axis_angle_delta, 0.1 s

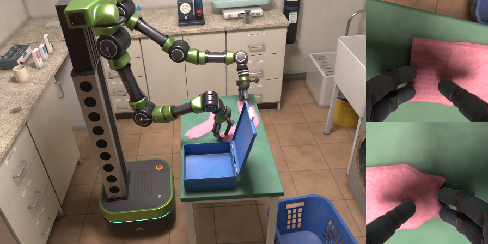R 537 -323 849, 0 -1 -100, -84 -54 0, 24, tips 0 -21 145, 12 20 147, -12 20 147. L 700 -31 848, 0 0 -100, 5 -100 0, 23, tips 0 21 145, 12 -19 147, -12 -19 147. Camera 342 -1689 1928, 0 81 -58, 99 -6 -8

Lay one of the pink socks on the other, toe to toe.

right position: 0.0 0.0 -0.6; gripper: 2.4; thumb: 0.0 0.0 0.0; index: 0.0 0.0 -0.1; middle: 0.0 0.0 -0.1
left position: 0.0 0.0 -0.7; rotation: 0.04 0.05 1.00 1.0; gripper: 2.4; thumb: 0.0 0.0 0.0; index: 0.0 0.0 0.0; middle: 0.0 0.0 0.0
